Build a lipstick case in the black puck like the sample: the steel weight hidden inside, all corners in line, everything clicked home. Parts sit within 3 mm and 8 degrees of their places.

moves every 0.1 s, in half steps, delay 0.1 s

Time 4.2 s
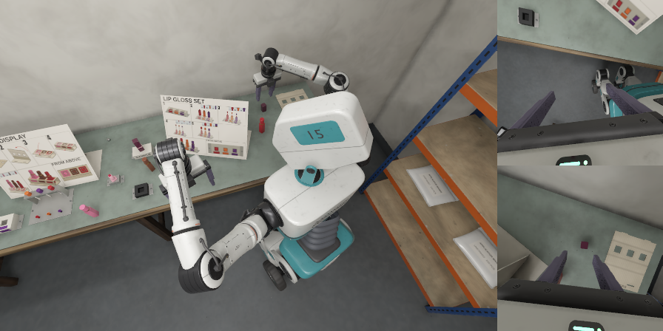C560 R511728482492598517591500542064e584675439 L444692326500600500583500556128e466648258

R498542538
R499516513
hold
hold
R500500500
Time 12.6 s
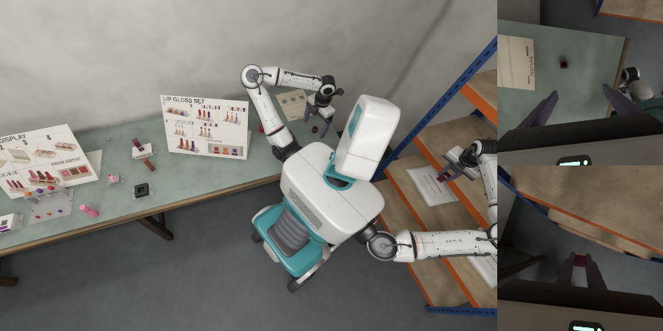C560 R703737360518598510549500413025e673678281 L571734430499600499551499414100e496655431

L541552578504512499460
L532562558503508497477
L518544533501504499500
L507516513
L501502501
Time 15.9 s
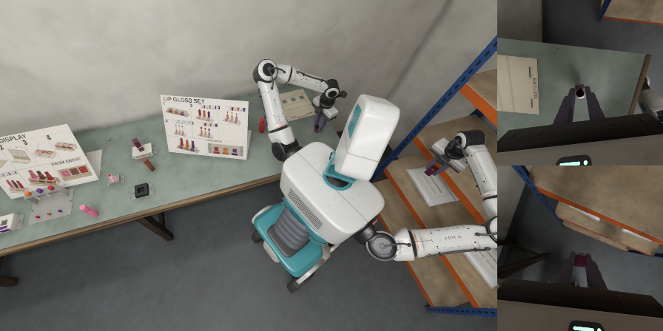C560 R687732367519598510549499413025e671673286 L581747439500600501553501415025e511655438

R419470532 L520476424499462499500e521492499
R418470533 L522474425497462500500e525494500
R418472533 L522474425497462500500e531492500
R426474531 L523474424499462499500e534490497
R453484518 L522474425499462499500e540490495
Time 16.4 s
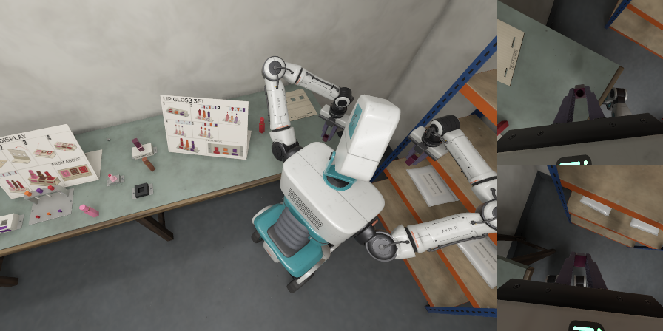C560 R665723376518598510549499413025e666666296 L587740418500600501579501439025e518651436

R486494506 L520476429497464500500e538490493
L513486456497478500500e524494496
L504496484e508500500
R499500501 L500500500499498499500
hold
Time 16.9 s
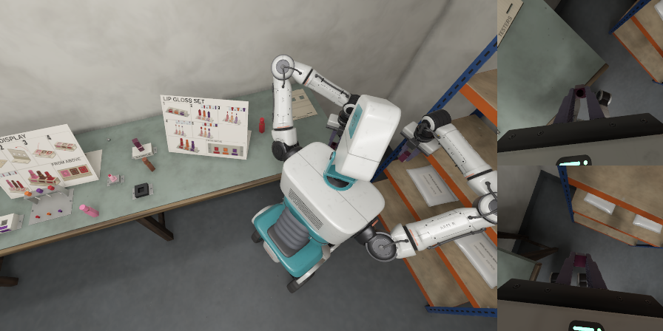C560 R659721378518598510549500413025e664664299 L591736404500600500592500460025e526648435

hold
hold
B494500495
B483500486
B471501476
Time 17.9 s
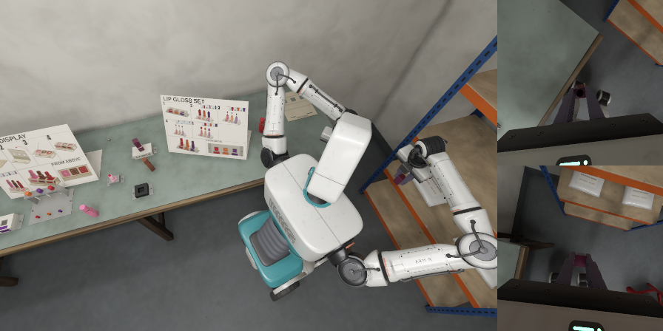C560 R643721347519598507535500406025e640664271 L580736383500600500584500446025e521648425

B436503446
R499498499 L500500500 B438503448
B442503452
B448503457
B457502463
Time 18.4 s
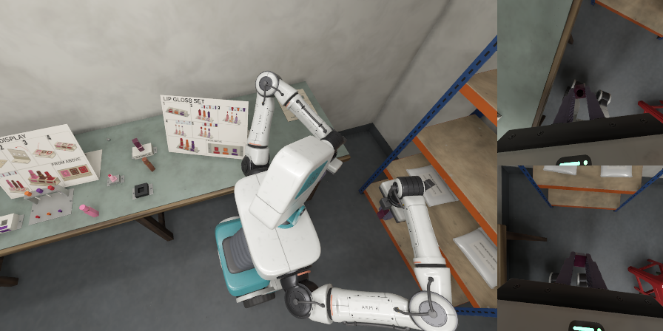C560 R616721312520598503516500401025e598664238 L562736360500600500572500431025e512648412

B467501472
R503502503 B479500482
B490500492
R503502503 B495500498
L500500503 B490500500
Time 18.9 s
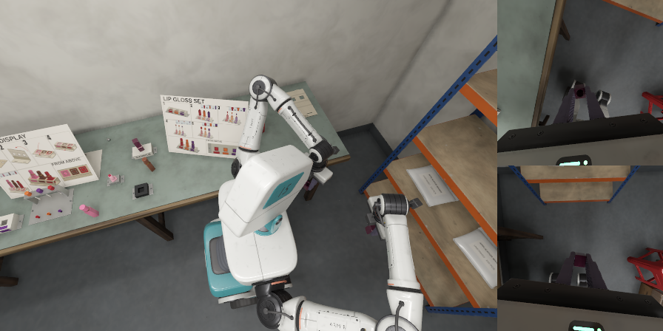C560 R604721300521598502509500400025e577664226 L554736352500600500567500426025e507648407

B480500501
L497498500 B469500501
B461500500
B453500500
B446500501
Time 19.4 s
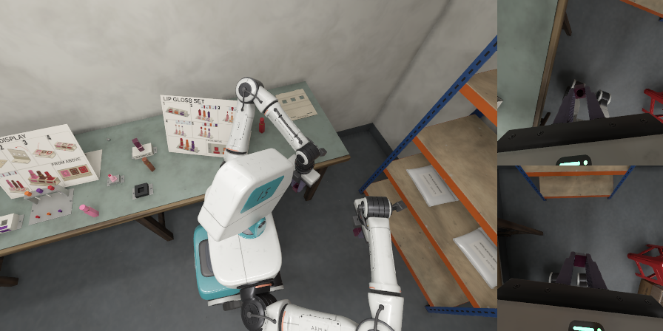C560 R590721298520598501509500400025e565664224 L540736350500600500567500426025e495648405

B441500501
B437500501
B434500501
B431500501
B431500501
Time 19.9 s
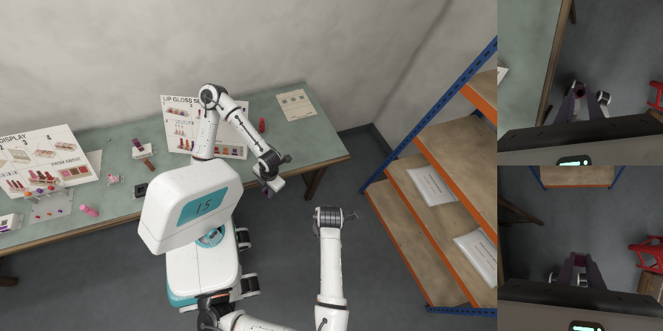C560 R557721292520598502509500400025e533664218 L506736344500600500567500426025e462648399

B432500501
B434500501
B437500500
B442500500
B448500501
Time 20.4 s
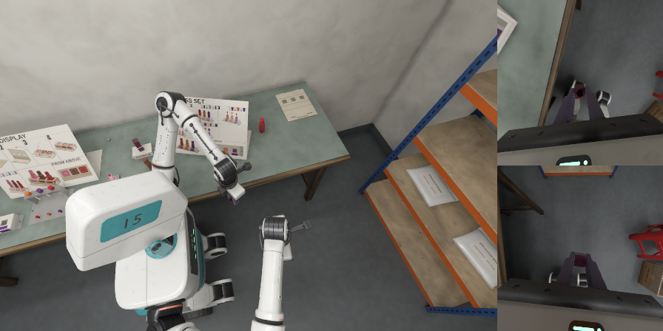C560 R521721285521598502509500400025e497664211 L471736336500600500567500426025e426648392

B454500501
B462500501
B470500500
B479500500
B489500500
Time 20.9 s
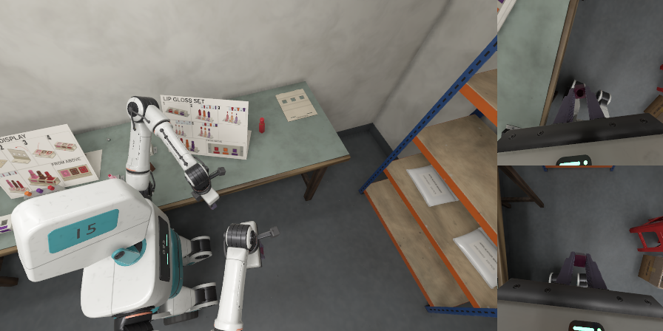C560 R500721280521598502510500400025e474664206 L449736332500600500568500426025e403648387

B497500502
B500500507
B500500516
B500500525
R499500501 B500500534
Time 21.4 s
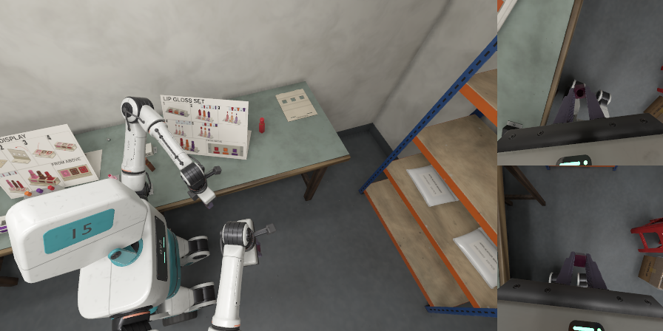C560 R499721284520598502513500401025e473664208 L446736334500600500570500429025e398648387

R500500503 B500500542
L499500501 B500500550
B499500557
B499500563
R499500501 B500500568
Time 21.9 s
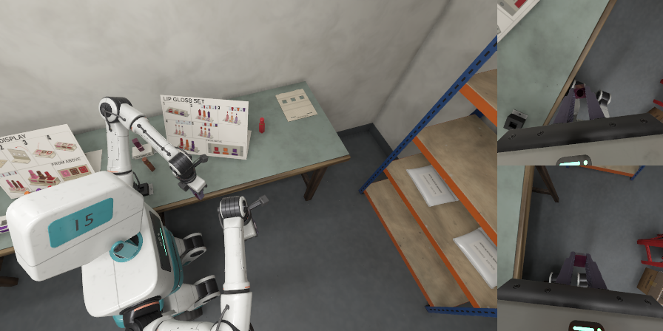C560 R495721305520598506531500405025e483664224 L434736345500600500582500442025e378648388

B500500572
B500500576
B500500579
B500500581
B500500582
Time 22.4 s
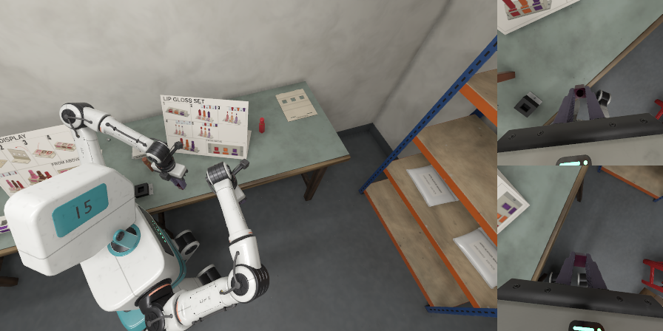C560 R481721336517598511556500417025e493664254 L412736357500600500595500468025e347648382

B500500581
B500500580
B500500578
B500500574
B500500570
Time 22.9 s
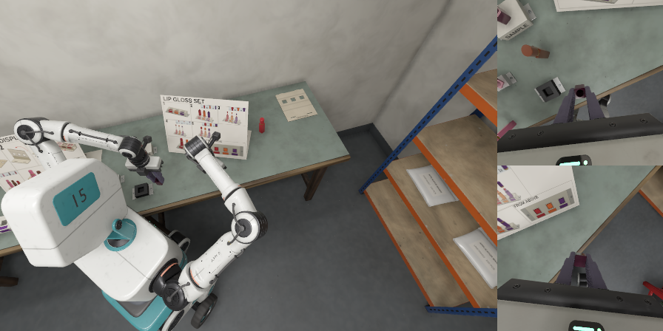C560 R458721363513598516579500438025e493664289 L385736362500600500600500498025e316649367

B500500565
B500500559
B500500552
B500500545
R501500499 B500500537
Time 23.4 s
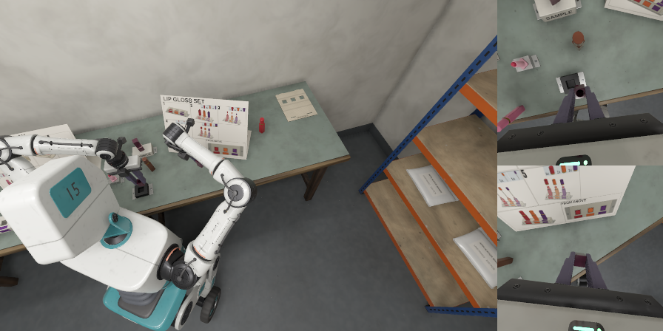C560 R436721378509598518590499457025e487664315 L366736360500600500598500520025e295648348

B500500528
B500500520
B500500511
R503500500 L503500500
hold
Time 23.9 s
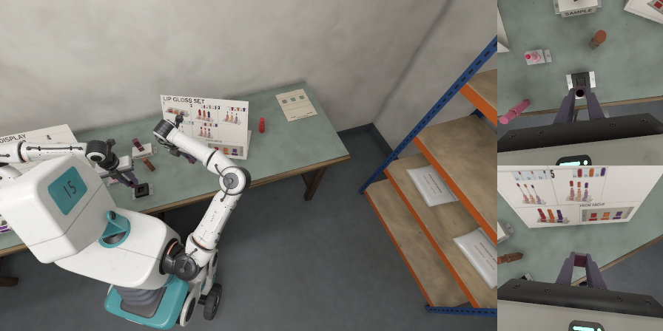C560 R427721382508598519594500465025e482664325 L359736359500600500596500528025e289648340

hold
hold
L501536504e498526533
L504568507500502500500e500550559
L503554506e497544548
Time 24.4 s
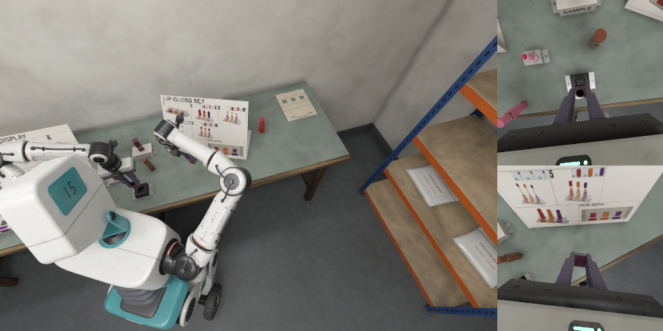C560 R428721381507598519594500465025e483664324 L359741359500600500596500528025e289650343

L501520501e494524523
Le496514510
hold
hold
L500500500
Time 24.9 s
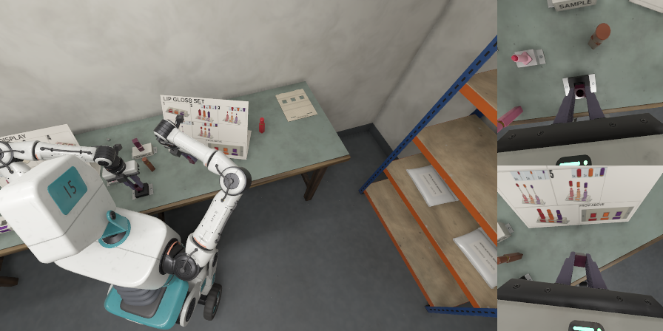C560 R428721382507598519594500465025e483664324 L360746360500600500596500527025e288657350

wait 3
L500506500
L499514499e500510508
L499520499
L500522500
L501526499
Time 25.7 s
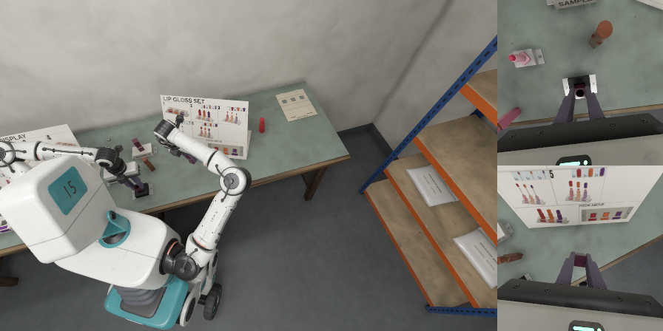C560 R428721382507598519594500465025e483664324 L360748360500600500596500527025e288659351

L500528500
L500520500
hold
hold
L500502500500500500517
hold
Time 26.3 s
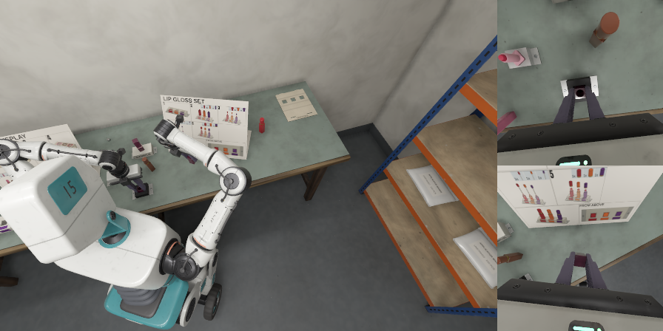C560 R428721382508598519594500465025e483664324 L360753360500600500596500527025e290659353

hold
hold
hold
hold
L500488500
L500468500
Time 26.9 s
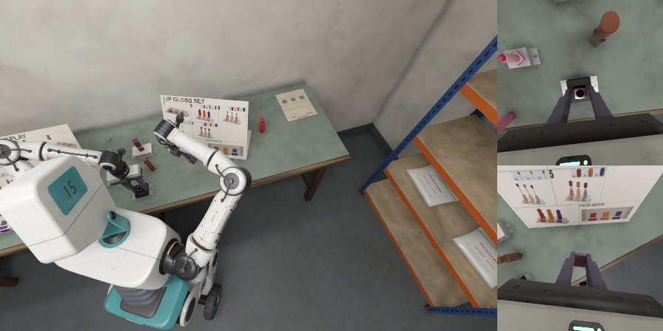C560 R428721382507598519594500465025e483664324 L360754360500600500596500527042e290660353

L486454517501494501513
L462452546506482506500
L444456566507474507500e469506477
L439458575508472509500e473508481
L437464576508472509500e480506486
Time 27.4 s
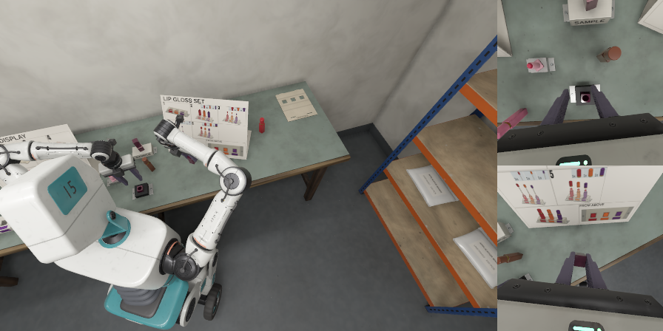C560 R428721382507598519594500465025e483664324 L353743368497600503592502538055e284659347

L436472577507474510500e486504491
L434480579508474511500e492504494
L434488579511470511500
L433492580511470511500
L432494582510470510500
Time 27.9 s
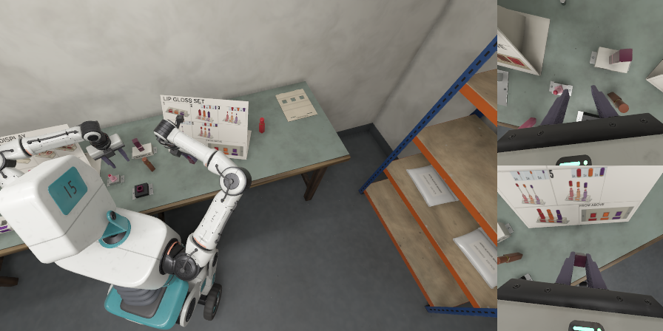C560 R428721382507598519594500465025e483664324 L335736389487599508579505561055e280661345

L433498580510470510500
L432500579510472510500
L432500579510472510500
L433500580510472510500
L433500580510472510500
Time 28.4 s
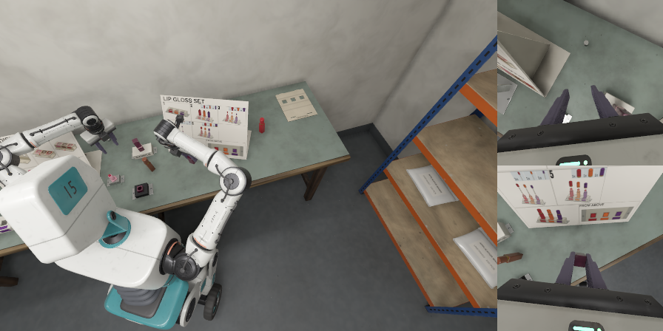C560 R428721382508598519594500465025e483664324 L316735410476597511559506581055e282661348

L433500580511472511500e524512533
L433500580511472511500
L433500580510472510500
L442512572510476507500
L454534556508482506500
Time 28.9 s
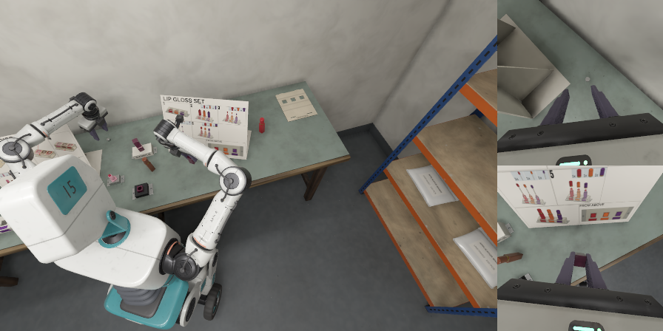C560 R428721382508598519594500465025e483664325 L298735432465593510534503594055e290665357

L470538538506490506500
L487524518504496504500
hold
hold
hold
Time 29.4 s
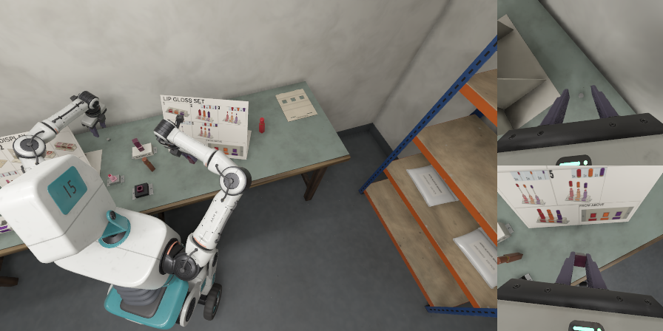C560 R428721382507598519594500465025e483664324 L291741440460591510525500597055e294669363

L503502500
hold
hold
L500500500
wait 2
L499526499500500500484
L500550497
L500562497
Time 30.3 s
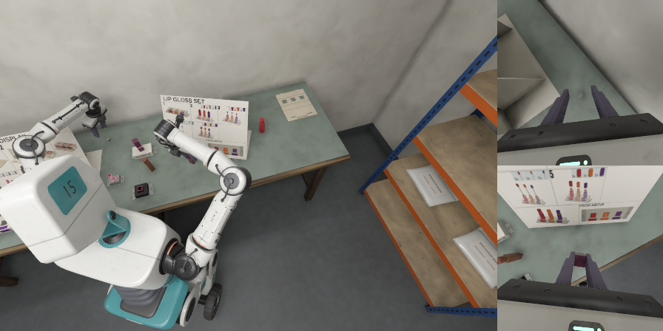C560 R428721382507598519594500465025e483664325 L291743440460591511525500597055e294670363

L500558497
L500548497
L501536499
L500518500
hold
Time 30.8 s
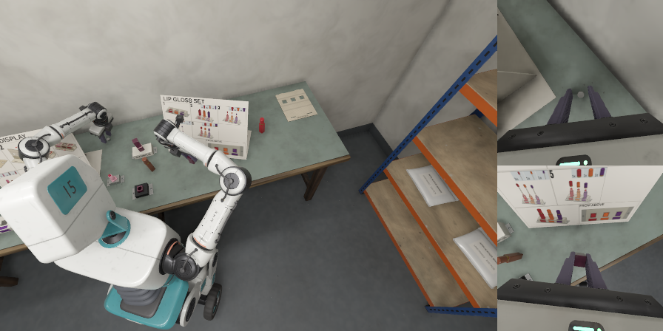C560 R428721382507598519594500465025e483664325 L291757440460591510525500597039e293675365

hold
L500500500500500500461
hold
hold
hold
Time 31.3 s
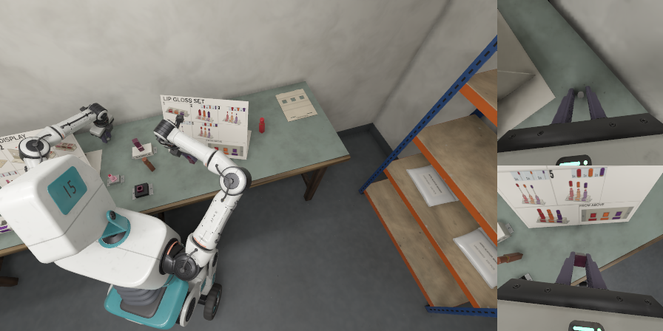C560 R428721382507598519594500465025e483664325 L291758439460591510525500597018e293675365

hold
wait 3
L501478501
L504460499500502500500
L514464486499516499500
L524482473500530500500
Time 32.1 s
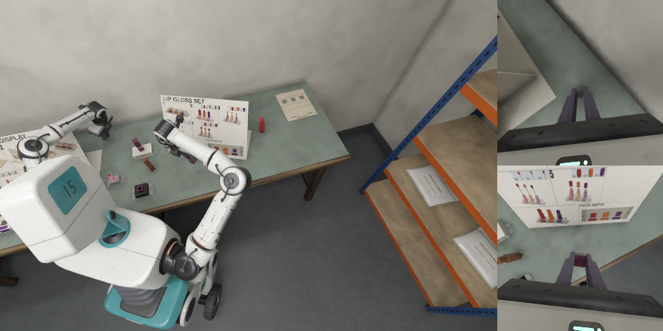C560 R428721382507598519594500465025e483664325 L291753439460591511526500597015e293673364

L528490466500536500500
L531492466499538499500
L531492466499538499500
L531492466500536500500
L531492466499536501500
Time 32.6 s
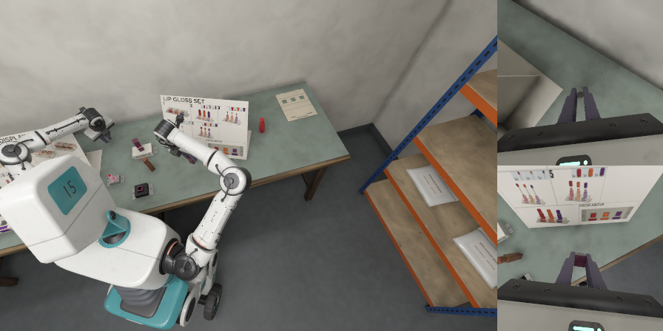C560 R428721382507598519594500465025e483664325 L299750431466591523556500583015e283668354

L533492468499538501500
L534492466499538499500
L533490465499536499500
L533490465500536500500
L534492466500538500500
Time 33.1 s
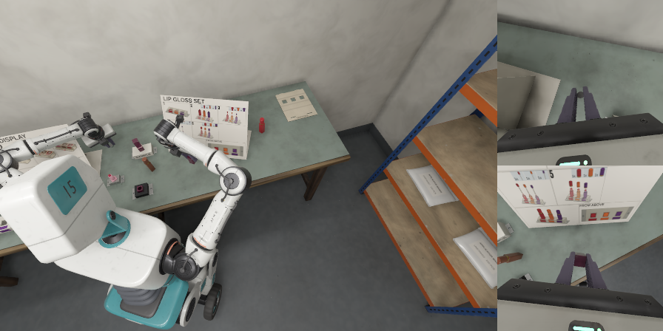C560 R428721382507598519594500465025e483664325 L308747422476591533581500559015e275668346

L534492466499538499500
L533492465499538499500
L533492465500536500500
L533492465499536501500e475522480
L534490463499538501500
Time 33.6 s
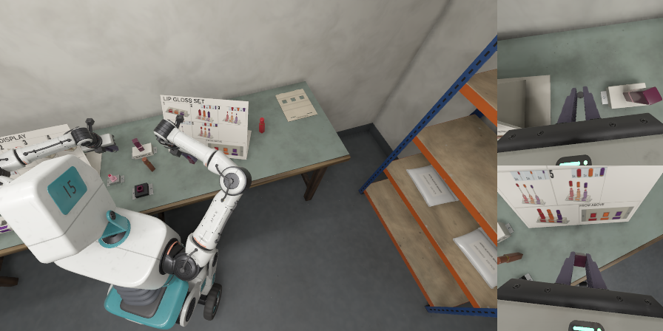C560 R428721382507598519594500465025e483664325 L317745412489591540596500527015e267671339

L534492463499538499500
L534492463499538499500
L534492463500536500500
L536490462500536500500
L533492462500538500500
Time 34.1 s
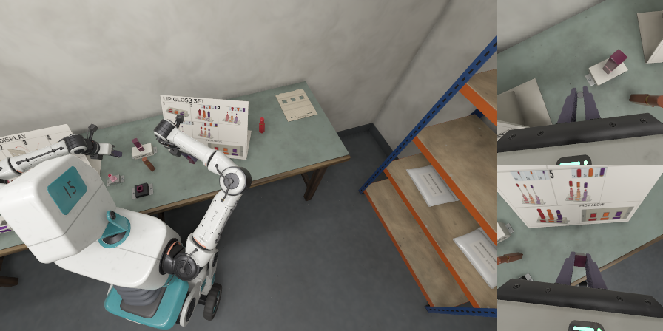C560 R428721382507598519594500465025e483664324 L326743402504591541600500491015e261677334

L531492463500538500500
L531494463497538500500
L533492465497538500500
L533492465500538500500
L530494465500536500500
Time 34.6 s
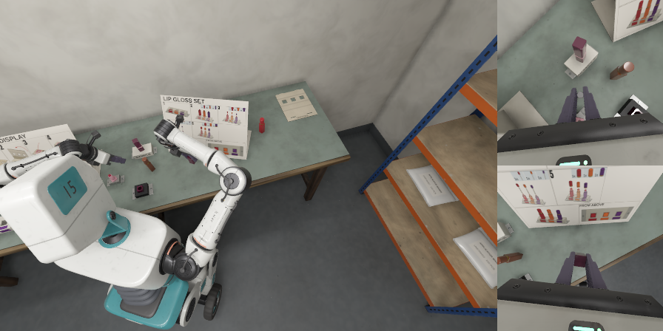C560 R428721382507598519594500465025e483664324 L335740392517592536590500457015e258681331

L528496466500536500500
L530494465499538499500
L531494461499538499500
L536494456500538500500
L540496452500538500500
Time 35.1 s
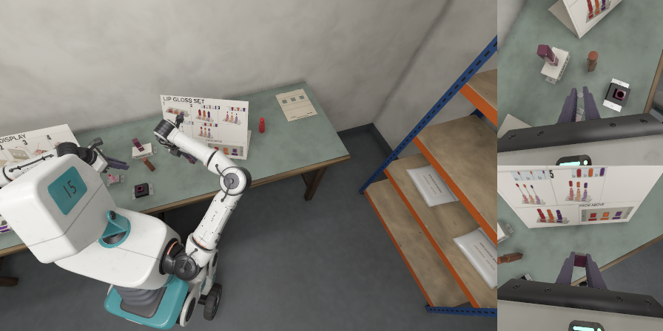C560 R428721382508598519594500465025e483664325 L344739382529591528569500428015e257683330

L538496451500538500500
L536498454499538499500
L533500456499538499500e507494510
L533500459500536500500e510490513
L530502459500536500500
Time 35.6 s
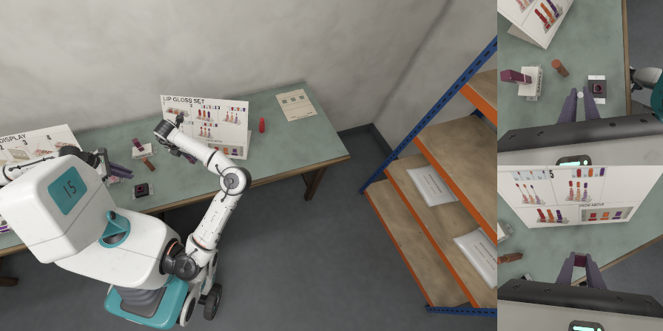C560 R428721382508598519594500465025e483664324 L354738370537591516539500408015e259680331

L529504461499536499500
L524522468499530499500
L520540475500522500500
L510532485500512500500
L503512494
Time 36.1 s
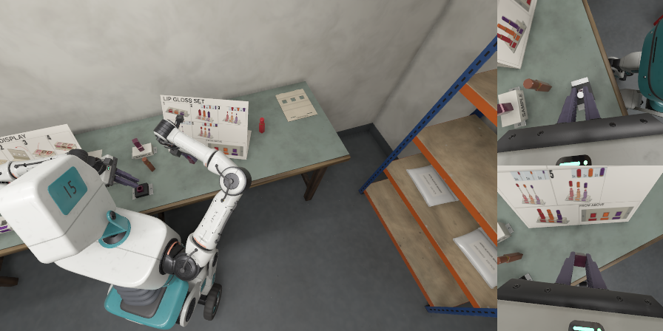C560 R428721382508598519594500465025e483664324 L361743360540591505511500401015e262677335

L500502500
hold
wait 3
L501508501
L503518500
L501522499
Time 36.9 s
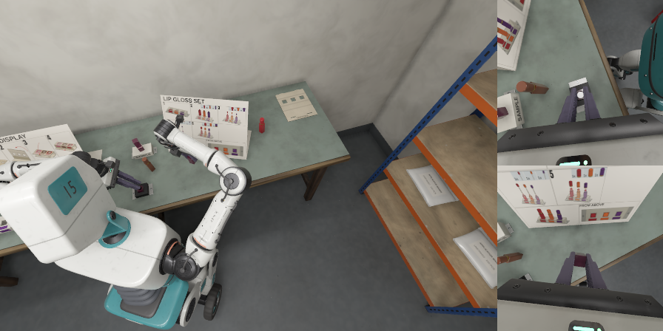C560 R428721382507598519594500465025e483664324 L361745360540591504510500400015e262677336

L500520500
L500514500
hold
hold
hold
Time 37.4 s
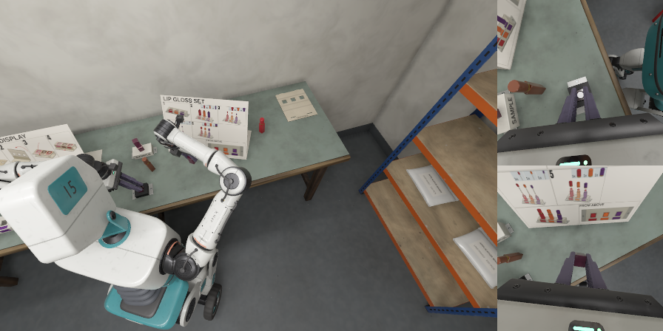C560 R428721382507598519594500465025e483664324 L362749360540591504510500400015e263678337

L500500500500500500517
hold
hold
hold
L500488500
L500468500
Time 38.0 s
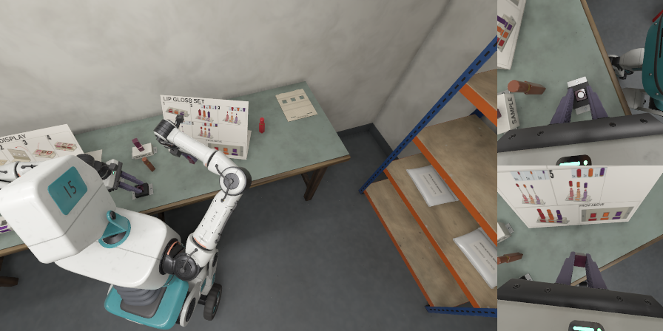C560 R428721382507598519594500465025e483664324 L362749360540591504510500400032e263678337

L487460507499494504506
L465470515496482510500
L448480521493474513500
L442484521491472514500
L443486522491472517500
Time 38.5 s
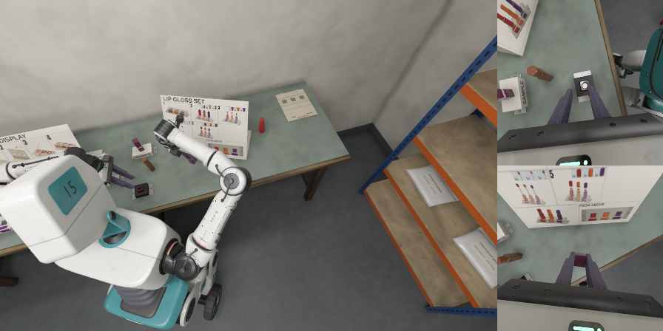C560 R428721382507598519594500465025e483664324 L353741363533594506524497403038e261677333

L443484522493472518500e499496496
L443482522493472518500
L443484522493472516500
L443484522493472516500
L443482519491472517500
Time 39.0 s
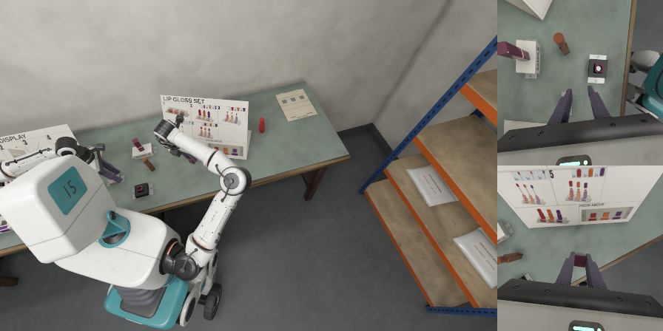C560 R428721382507598519594500465025e483664324 L338736369518598505549496413038e260677331

L443482519493472518500
L446484519493472518500
L452500517493476516500
L462522512494482511500
L474530508499488507500
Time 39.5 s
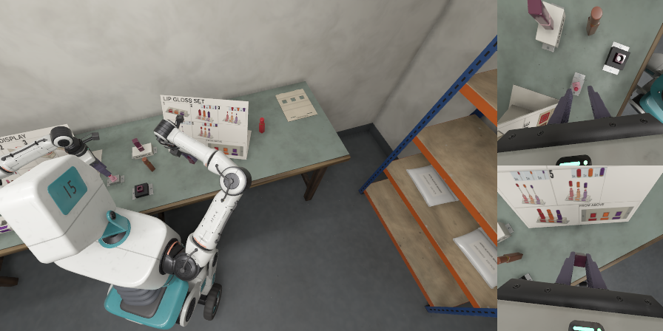C560 R428721382507598519594500465025e483664324 L324734374502600500569499428038e261674330

L489518506
L499506501
hold
L500502500
hold
hold
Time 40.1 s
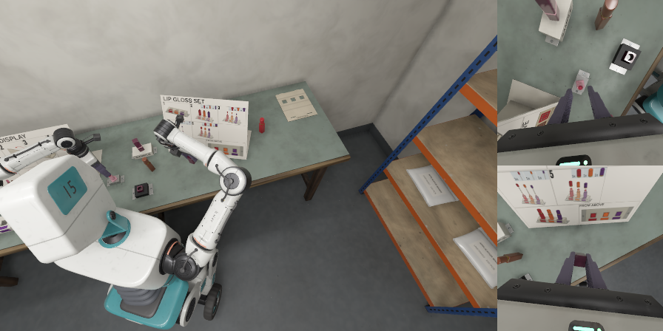C560 R428721382507598519594500465025e483664324 L321738375500600500572500430038e261675331

hold
L501518499500502500500
L501536499
L499546499500502500500
L500548500e496522507
L500550500e496522507
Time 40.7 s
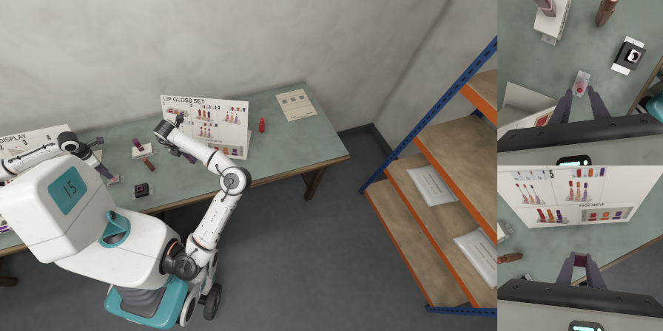C560 R428721382507598519594500465025e483664325 L321744375500600500571500429038e260678331

L500544500e497518506
L500526500
L500508500500500500500
hold
L500500500500500500461
